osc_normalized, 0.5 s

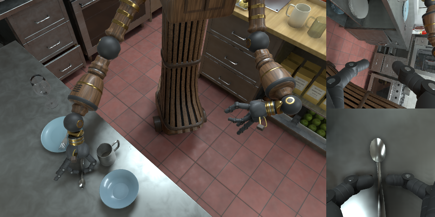R 662 -658 12, 59 -10 -80, -3 -99 10, 16, tips 0 -19 128, 23 96 135, 0 15 129, -23 97 134. L 599 3 153, -29 -84 -47, -26 -40 88, 36, tips 0 28 145, 23 -103 129, 0 -26 146, -23 -102 129. Camera 1098 -412 1041, -55 13 -82, 22 98 1

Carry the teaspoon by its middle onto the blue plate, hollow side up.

[-0.008, -0.006, -0.025, 0.000, 0.000, 0.001, 0.73, 0.000, 0.000, 0.000, 0.000, 0.012, -0.010, 0.000, 0.025, 0.017, 0.000, 0.013, -0.012, -0.009, -0.002, 0.002, 0.000, 0.000, 0.001, 0.43, 0.000, 0.000, 0.000, 0.000, 0.000, 0.000, 0.000, 0.000, 0.000, 0.000, 0.000, 0.000]
